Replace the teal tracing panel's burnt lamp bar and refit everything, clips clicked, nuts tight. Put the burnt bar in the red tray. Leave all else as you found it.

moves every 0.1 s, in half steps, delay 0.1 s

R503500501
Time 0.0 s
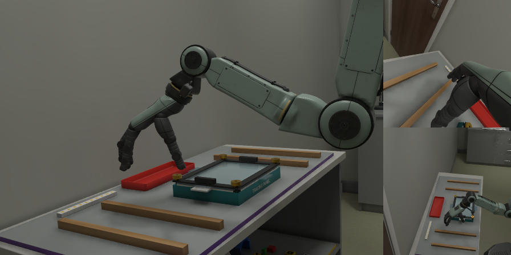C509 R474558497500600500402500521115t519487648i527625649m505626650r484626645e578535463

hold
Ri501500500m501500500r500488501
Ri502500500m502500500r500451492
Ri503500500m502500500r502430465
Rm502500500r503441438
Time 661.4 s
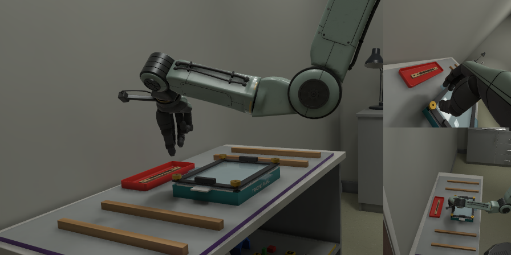C509 R485555535504598520517480596038t519528648i531585650m508584649r487549579e564520467

R503502501
hold
hold
hold
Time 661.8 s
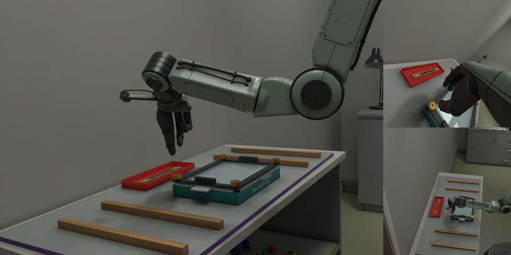C509 R485555535504598520515479597038t519528648i531585650m508584649r487549579e565520466

hold
hold
hold
hold
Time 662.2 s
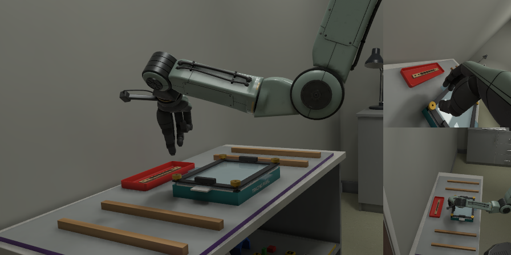C509 R485555535504598520515479597038t519528648i531585650m508584649r487549579e565520466

hold
hold
hold
hold
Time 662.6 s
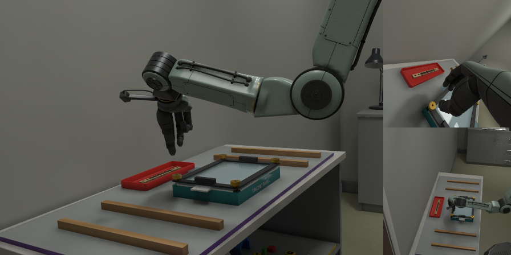C509 R485555535504598520515479597038t519528648i531585650m508584649r487549579e565520466

done
